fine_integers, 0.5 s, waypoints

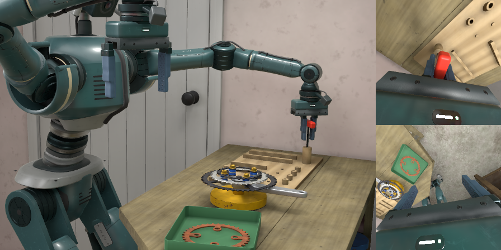R 436 -400 1206, 0 1 -100, -39 -92 0, 110. L 558 484 954, 0 1 -100, -81 -58 -1, 18. Base. Camera 945 -1261 1339, -42 89 -20, 90 43 1
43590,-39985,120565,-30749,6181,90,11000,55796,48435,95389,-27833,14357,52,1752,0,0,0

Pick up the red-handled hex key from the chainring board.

43577,-39997,120566,-30747,6180,88,11000,55728,47381,103238,-27955,14117,49,0,3,-1,-1
